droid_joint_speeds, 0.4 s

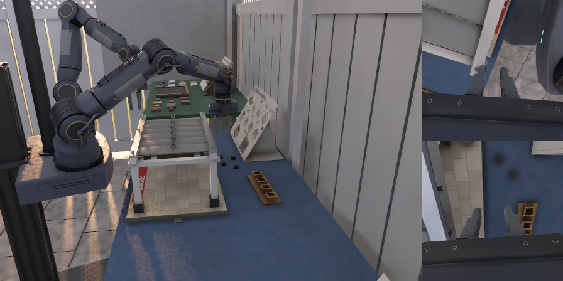R joints -10 60 3 55 -24 71 -58, 625 -108 980, -1 0 -100, 98 -20 -1, 38. L joints -4 12 29 122 -25 61 -44, 313 103 1066, 0 -1 -100, -100 5 0, 24. Torso joints 576. Base. Camera 69 -1295 1428, 36 86 -35, 92 -40 -2

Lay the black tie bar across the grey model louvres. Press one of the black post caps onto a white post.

[0.00, 0.04, 0.00, -0.03, 0.00, -0.01, 0.01, 0.66, 0.49, 0.15, -0.45, 0.09, -0.30, -0.49, -0.25, 0.79, 0.000, 0.000, 0.000, 0.000]
